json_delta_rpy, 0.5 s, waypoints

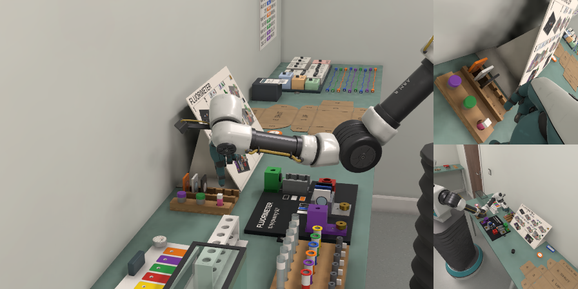R 484 -449 95, -5 0 -100, -18 -98 1, 33, tips 15 14 124, 15 79 125, 6 43 74, -10 40 66, -21 39 60. Base. Camera 848 874 670, -25 -91 -34, -96 27 -3

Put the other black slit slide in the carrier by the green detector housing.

{"arm": {"position": {"x": -0.7, "y": -1.0, "z": 0.1}, "rotation": {"roll": 0.3, "pitch": 0.3, "yaw": 0.0}, "thumb": {"thumb_x": 0.1, "thumb_y": 0.0, "thumb_z": 0.0}, "index": {"index_x": 0.0, "index_y": -0.4, "index_z": 0.0}, "middle": {"middle_x": 0.0, "middle_y": 0.0, "middle_z": 0.1}, "ring": {"ring_x": -0.1, "ring_y": 0.1, "ring_z": -0.8}, "little": {"little_x": -0.2, "little_y": -0.1, "little_z": -0.7}}, "base": {"forward": 13.6, "left": 8.8, "turn_left": -1.2}}
